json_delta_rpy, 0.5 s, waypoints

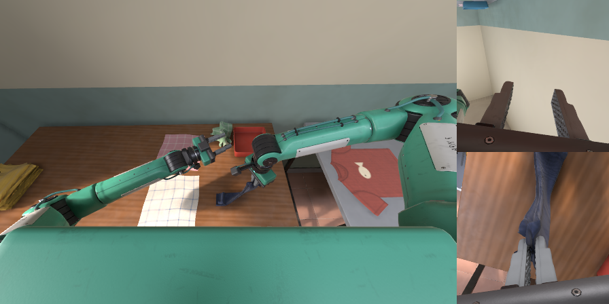R 385 -105 980, 0 1 -100, 86 52 0, 7. L 533 13 1047, 49 -87 0, 85 48 22, 46. Base. Head 0 54. Camera 128 1 1538, 58 0 -81, 0 -100 0

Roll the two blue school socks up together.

{"right": {"position": {"x": 49.0, "y": 7.5, "z": 55.9}, "rotation": {"roll": -0.1, "pitch": 0.1, "yaw": -1.7}, "grip": 0.07}, "left": {"position": {"x": 0.3, "y": -0.7, "z": -0.7}, "grip": 0.47}}
